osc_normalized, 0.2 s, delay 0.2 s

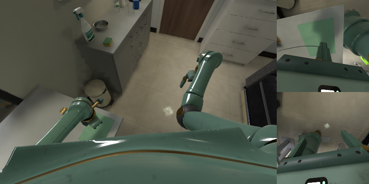R 439 -364 161, 0 0 -100, 0 -100 0, 110. L 269 213 111, -1 1 -100, -76 -65 0, 0. Base. Camera 98 -6 728, 49 -4 -87, -8 -100 0

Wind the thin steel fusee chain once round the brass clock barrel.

[0.000, 0.000, 0.000, 0.000, 0.000, 0.000, -1.00, 0.014, 0.025, -0.185, 0.000, 0.000, 0.000, 1.00, 0.000, 0.000, 0.000]
